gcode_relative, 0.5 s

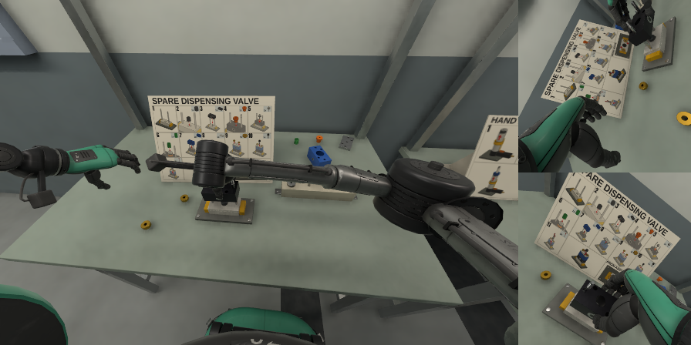R 420 147 123, 1 10 -100, 100 6 1, 45, tips 15 20 124, 21 81 128, 4 78 126, -13 79 121, -27 88 110. L 426 449 128, 27 18 -94, -76 64 -10, 70, tips 15 -5 125, 21 -89 126, 4 -89 125, -12 -90 122, -28 -91 109. Base. Head 6 41. Camera 126 9 503, 69 8 -72, 10 -99 -1

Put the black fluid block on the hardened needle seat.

T1 G91 G1 X0.0 Y0.1 Z-38.8 A0.4 B-0.4 C0.0 S29.5
T1 M100 (thumb) 1.6 -0.4 0.0
T1 M100 (ring) 0.7 3.0 1.4
T2 G91 G1 X0.0 Y0.0 Z0.0 A0.0 B0.0 C0.0 S69.7
